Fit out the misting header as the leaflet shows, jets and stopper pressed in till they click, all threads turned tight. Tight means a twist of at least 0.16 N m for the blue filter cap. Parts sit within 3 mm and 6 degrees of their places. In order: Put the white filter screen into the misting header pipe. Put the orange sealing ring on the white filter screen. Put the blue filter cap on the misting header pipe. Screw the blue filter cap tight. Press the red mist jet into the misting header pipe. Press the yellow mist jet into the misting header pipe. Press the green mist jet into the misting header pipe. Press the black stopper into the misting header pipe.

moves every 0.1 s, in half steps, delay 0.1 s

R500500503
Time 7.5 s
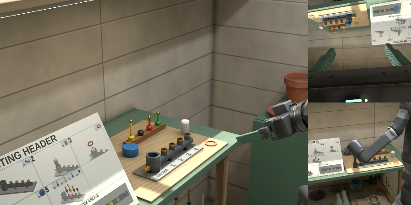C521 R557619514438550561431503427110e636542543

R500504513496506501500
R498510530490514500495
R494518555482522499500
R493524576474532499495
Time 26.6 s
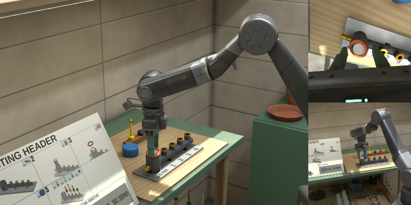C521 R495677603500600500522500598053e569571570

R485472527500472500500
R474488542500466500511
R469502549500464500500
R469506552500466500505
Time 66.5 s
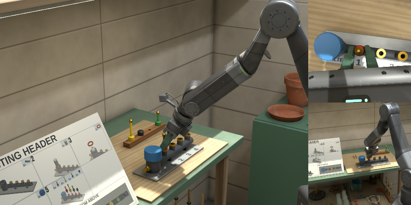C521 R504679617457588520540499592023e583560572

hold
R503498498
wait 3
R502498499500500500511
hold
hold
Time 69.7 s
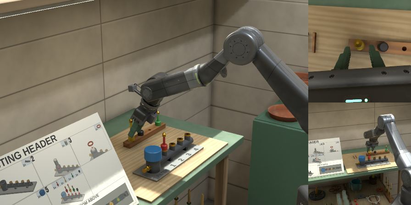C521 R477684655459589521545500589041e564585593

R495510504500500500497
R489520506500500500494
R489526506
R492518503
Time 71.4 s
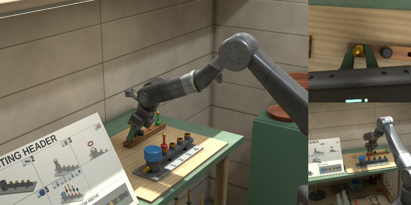C521 R474689656459589521545500589022e561590594

R505460496
R514444489
R530442477500498500500
R554452459
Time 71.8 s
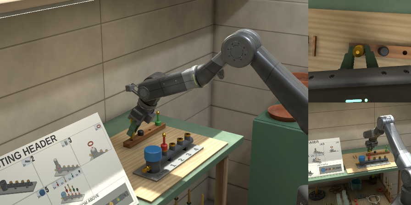C521 R475683656459589521545500589022e563586593

R575464443500496500500
R583472434500496500500
R584474433500496500500
R584476433499496498500
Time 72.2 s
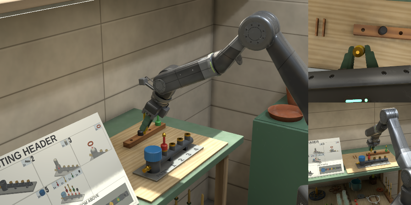C521 R489674645458588520543500590022e575571586

R583476434499496498500
R575484440
R562498450500498500500
R540516470
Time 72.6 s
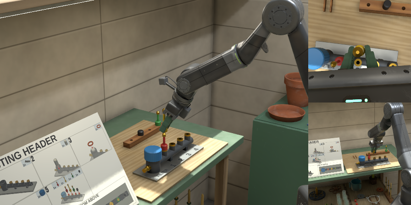C521 R506670631457588519540500591022e588558577

R519524485
R506518495
hold
hold
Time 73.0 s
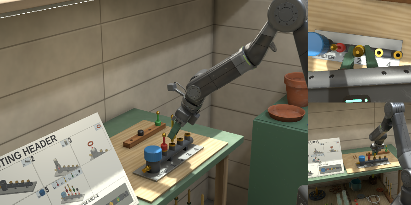C521 R511674627457588519540500592022e589557576

R502498499
hold
R502504499
R502510499502500499500
R502514499
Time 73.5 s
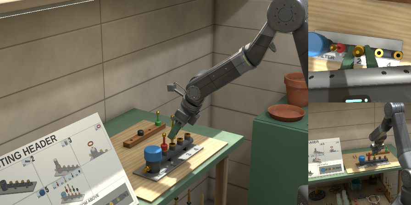C521 R511674627457588519540500592022e589558576

R500514497
R502518499
R502520499
R502520499
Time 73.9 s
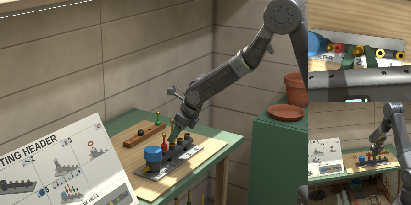C521 R511678627458589519540499592022e587559577

R502518499
R502520499
R502518499
R502510499
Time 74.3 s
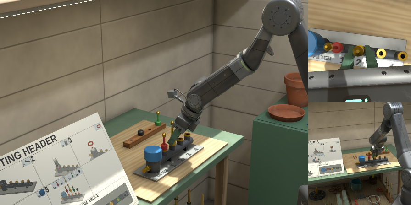C521 R511679627457588520540499592022e586560577

R502504499
R502498499
R502494499
hold
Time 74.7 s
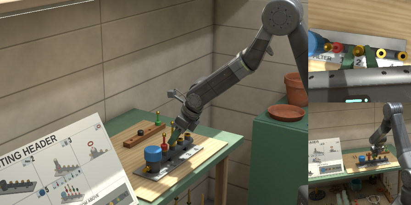C521 R511679627457588519540499592022e586560577

hold
R502498499
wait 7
R502498499500500500511
hold
hold
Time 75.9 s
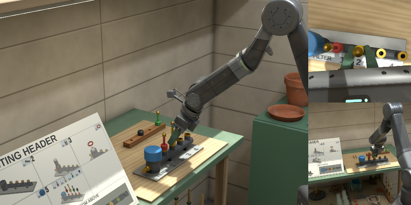C521 R511679627458589519540499592022e586560577

hold
R505494496
R511480494
R518460491501502502500
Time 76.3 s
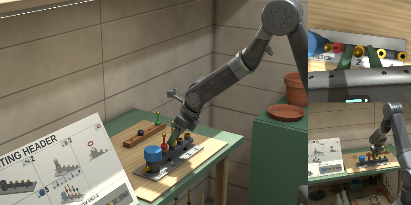C521 R511679627458589519540499592033e586559577

R529440488501506502500
R536426488500508500503
R538418501500508500500
R532422526500510500500
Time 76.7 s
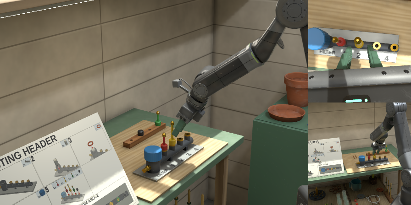C521 R516668625458588521543499590033e596553573

R512452561500512500500
R494486588499510498500
R483508599499510498500
R480512601500512500503
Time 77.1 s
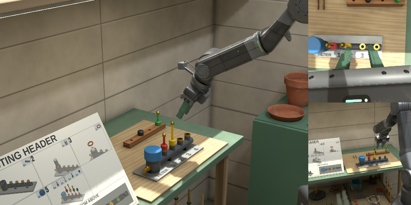C521 R519657637460589523550499587036e601552575

R478514600501512502500
R480516599501510502500
R480516599501510502500
R479518597500510500500
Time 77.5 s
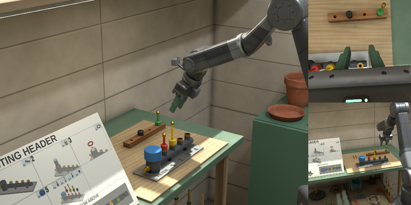C521 R514661659462589526557500582039e592559587

R477524591500510500500
R476536584501510502503
R474546568
R473554553501504502500
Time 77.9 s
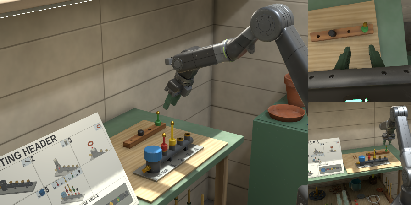C521 R509667679464589528563500578039e583571600

R472560536
R477558525
R482546516
R490530510
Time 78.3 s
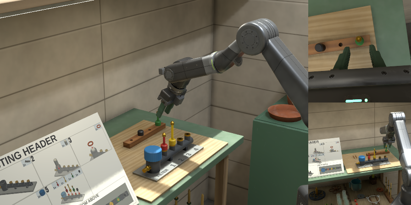C521 R503680689464589529564500577042e575583608

R495512504
hold
hold
hold
hold
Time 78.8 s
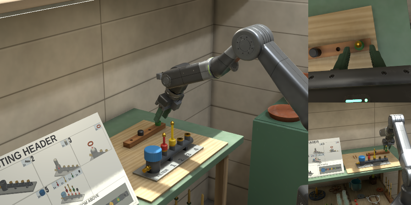C521 R501684690464589530564500577042e573587610

R497510502500500500495
R492522506500500500492
R490526507
R492520506
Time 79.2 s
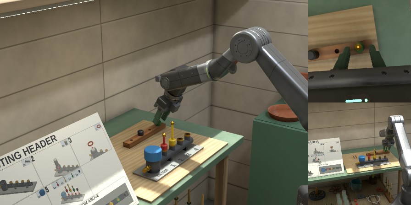C521 R500687691464589529564500577042e572589611

R497510502
hold
hold
R502496499500498500478
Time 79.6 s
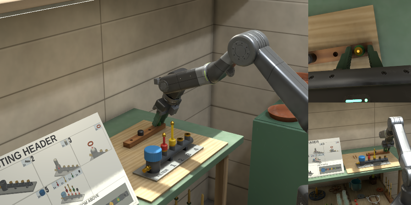C521 R499690692464589529564500577034e571592612

hold
hold
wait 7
R503480498
R504460495
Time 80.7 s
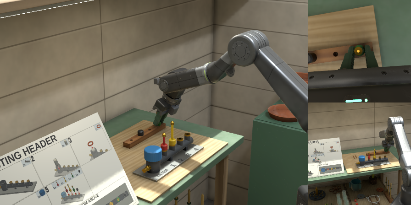C521 R499690692464589529563500577022e571592612

R508446484500498500500
R513442467500494500500
R521452439500492500500
R531468413500492500500
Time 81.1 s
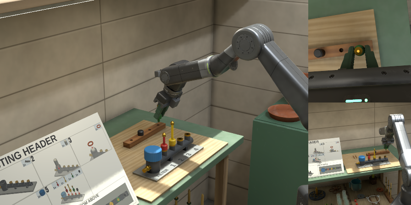C521 R500680689463589528562500579022e574585608

R537478401500490500500
R537478401500490500500
R537478401499490498500
R537480401499490498500
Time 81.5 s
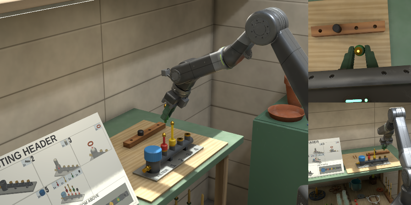C521 R507674669461588526556500583022e582570597

R536480399500490500500
R536480402500490500500
R533490412499492498500
R528502425499492498500
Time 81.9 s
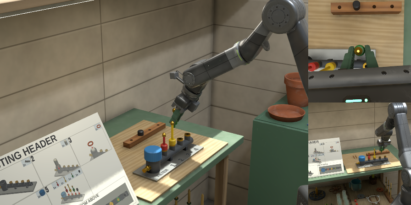C521 R514670648459588524550500587022e590559584

R517516454
R510524480
R502520493
R500506497
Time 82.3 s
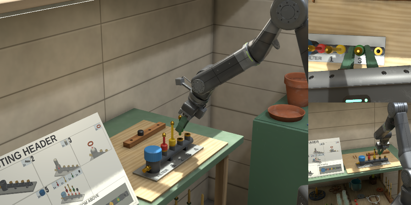C521 R519673637459589522547500588022e592557580

hold
hold
R502502499501500502500
R502508499
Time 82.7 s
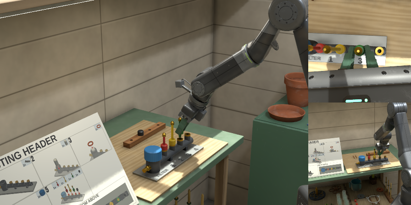C521 R518674637459589522547500588022e592557580

R503514498
R503516498
R502518499
R502520499
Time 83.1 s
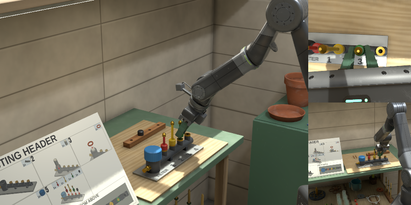C521 R518677637459588522547500588022e590558581

R502520499
R503518498
hold
hold
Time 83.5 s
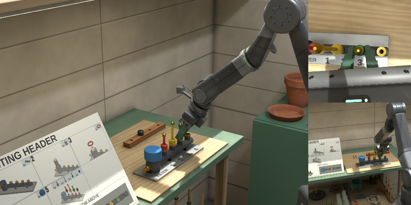C521 R518680637458588523547500588022e588559582

R500510497
R500502497
R502498499499500498500
R502494499
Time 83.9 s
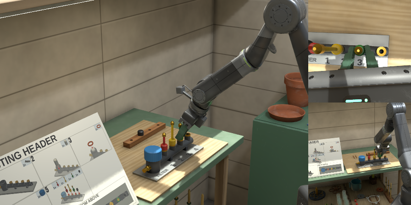C521 R518680637458588522547500588022e589559582

hold
hold
R502498499
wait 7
R502498499500500500511
hold
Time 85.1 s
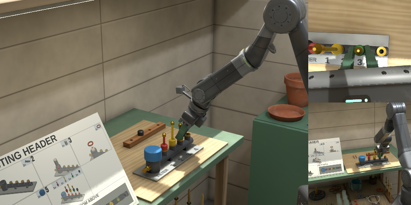C521 R518680637459588522547500588022e589559582

hold
hold
R503494498
R503474498
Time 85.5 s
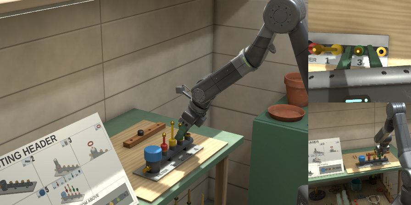C521 R518679638459588522547500588033e589559582

R502450496
R500426497500502500500
R497414502500502500503
R480414520500502500500
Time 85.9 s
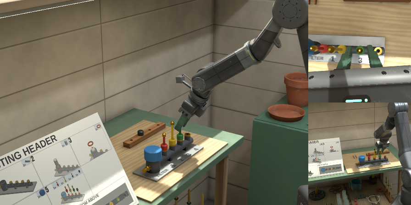C521 R518668637459588522548500588033e594556579

R461434538500504500505
R441480555
R432522565500502500500
R427546569500504500500
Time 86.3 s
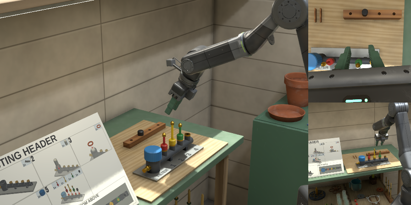C521 R508658647459588523549500587038e594556580

R429550565500504500504
R435556557
R442562549501502502500
R452564539
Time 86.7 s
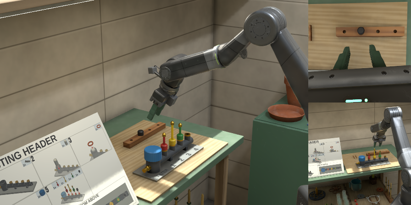C521 R493670660461589523551500586042e578570591

R462560529
R473548518
R485534509
R494516502
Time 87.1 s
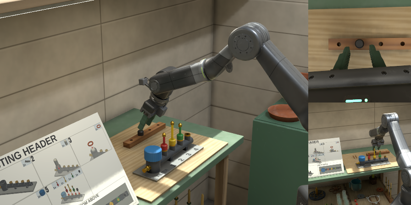C521 R485682666460589524552500586042e568583598

hold
R502496499
hold
R500500500500500500495
R497512502
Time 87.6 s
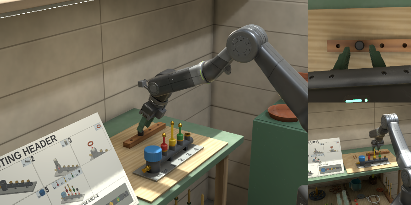C521 R485684667460589524552500586042e567585598

R492522506500500500492
R489524506
R492518503
R498508501
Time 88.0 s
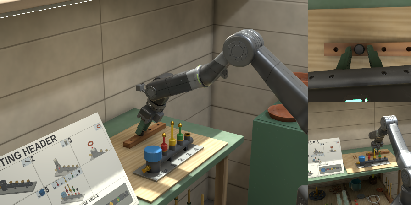C521 R482688668460589524552500586034e565588600

hold
R502498499
R502498499500500500478
hold
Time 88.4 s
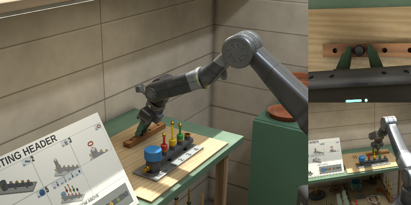C521 R482689668460589524552500586025e564590600

hold
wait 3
R502478499
R505460496
R517444489
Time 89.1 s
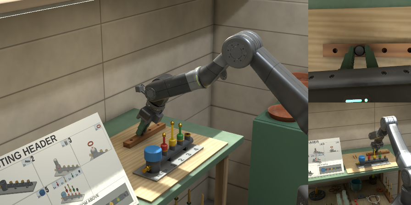C521 R482688669460589524552500586022e564589600

R534442482
R561450471500502500500
R585466460
R596474454500502500500
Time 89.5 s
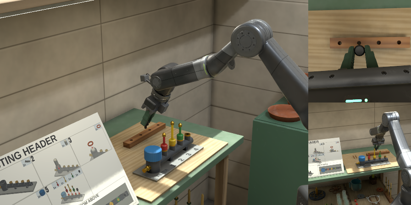C521 R489677665460589524552500585022e572578596

R597474453
R597476453500502500500
R596478454
R588486457499502498500
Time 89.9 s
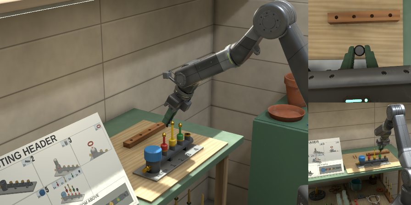C521 R510672655460588525553500585022e586564589

R574496466
R546514477
R521526489
R506520495
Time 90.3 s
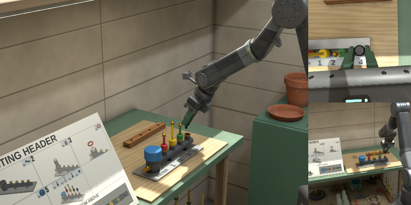C521 R525671648461588525554500584022e595557584

hold
hold
R500504497
R500510497503500500500
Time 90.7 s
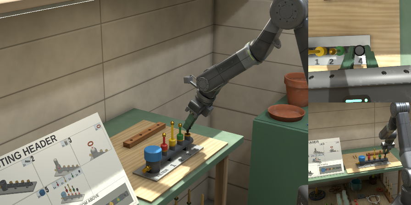C521 R526674648461589525554500584022e594557584

R500514497
R502514499
R502518499
R502520499
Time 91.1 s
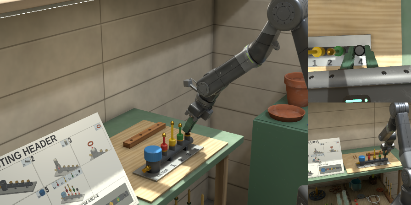C521 R526677648461588526554499584022e592558585

R502520499
R502518499
R502520499
R502518499
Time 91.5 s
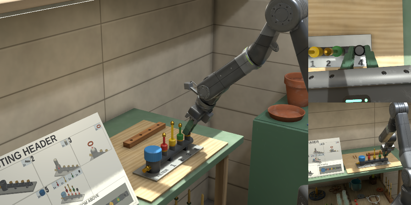C521 R526679648460588526554499584022e591559586

R502512499
R502504499
R502498499
R502494499
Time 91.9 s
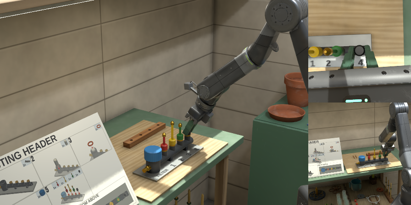C521 R526679648460588526554500584022e591560586

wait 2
R503498498
hold
R503498498500500500500
hold
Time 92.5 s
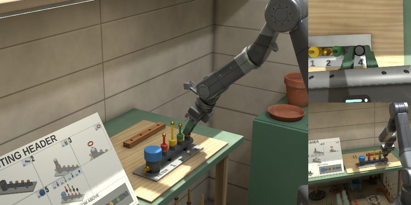C521 R526679648461588525554500584022e591559586

R502498499
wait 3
R502498499500500500511
hold
hold
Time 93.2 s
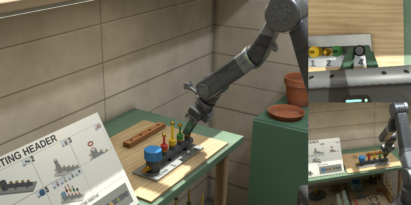C521 R526679648461588525554500584022e591559586

hold
hold
hold
R503494498
R510480493
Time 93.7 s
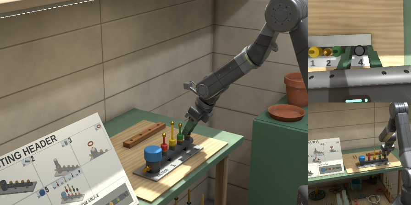C521 R526679648461588525554500584033e591559586

R516464488500500500505
R522452483
R528446481500500500521
R537436476
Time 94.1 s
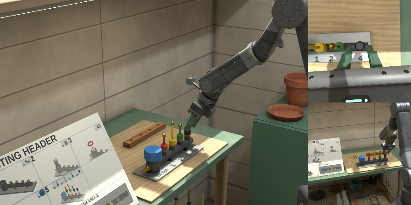C521 R528673646461589525554500584033e596556583

R542430473500500500530
R541432474
R535442476500500500505
R525456483
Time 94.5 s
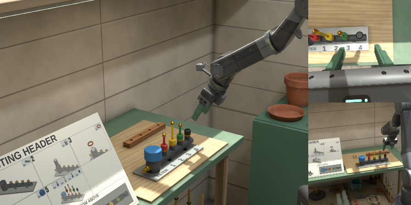C521 R536659641460588525554500584065e609548574

R517472487
R510486493
hold
hold
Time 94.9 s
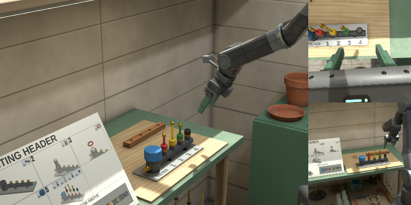C521 R541652638460588525554500584070e616546570

hold
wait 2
R499500498
hold
hold
